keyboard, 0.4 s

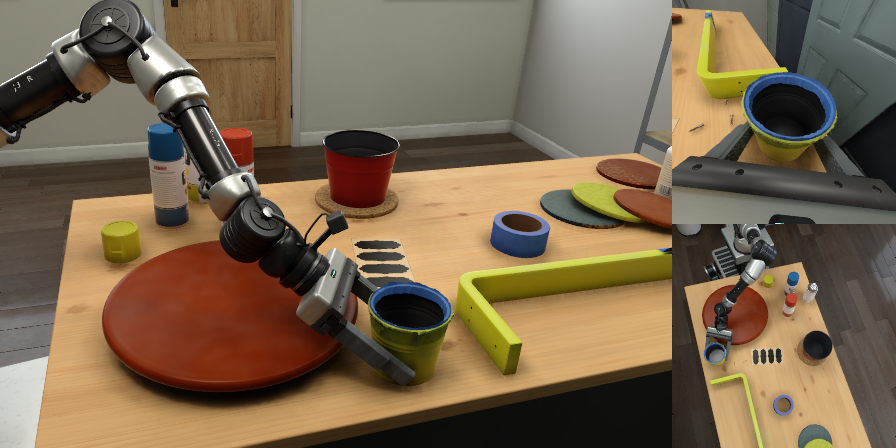R 121 548 688, 80 59 -14, -18 0 -98, 98. Camera 574, 2 46 89, 100 -4 0

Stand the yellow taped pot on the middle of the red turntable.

> a11 r71 w4 e4 x10
